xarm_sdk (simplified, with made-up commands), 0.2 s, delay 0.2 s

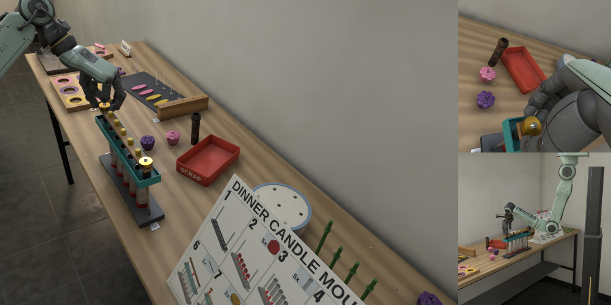R 564 -54 206, 0 0 -100, 47 -88 0, 26, tips 17 31 148, 31 75 150, 9 78 150, -14 52 67. Base. Camera 41 -715 689, 71 35 -61, 52 -85 11
arm.set_servo_cartesian([564.0, -54.1, 206.4, 179.8, 0.0, 27.8])
arm.set_gripper_position(194)
arm.move_thumb(16.9, 31.1, 148.0)
arm.move_index(30.5, 74.6, 149.7)
arm.move_middle(8.8, 78.4, 149.8)
arm.move_ring(-14.2, 52.0, 67.4)
base.move(0.0, 0.0, 0.0)

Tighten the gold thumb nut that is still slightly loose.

arm.set_servo_cartesian([563.6, -54.2, 205.9, 179.8, 0.1, 38.9])
arm.set_gripper_position(249)
arm.move_thumb(19.0, 29.8, 148.0)
arm.move_index(30.4, 82.1, 149.7)
arm.move_middle(7.8, 84.4, 149.6)
arm.move_ring(-13.6, 48.2, 78.4)
